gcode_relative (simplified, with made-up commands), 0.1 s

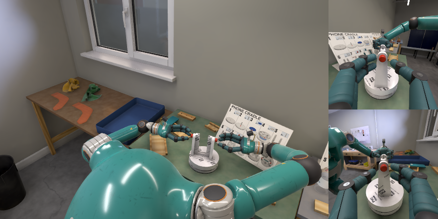R 533 -78 162, -32 95 0, 95 32 0, 32, tips 0 -25 146, 12 24 147, -12 24 147. L 478 86 163, 30 -95 -1, -95 -30 1, 30, tips 0 24 146, 12 -23 147, -12 -23 147. Base. Camera -294 -351 855, 69 51 -52, 59 -81 -2

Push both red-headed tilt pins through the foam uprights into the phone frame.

T1 G91 G1 X-0.8 Y2.0 Z0.1 A0.0 B0.0 C0.0 S32.0
T2 G91 G1 X0.7 Y-2.4 Z0.2 A0.0 B0.0 C0.0 S30.8
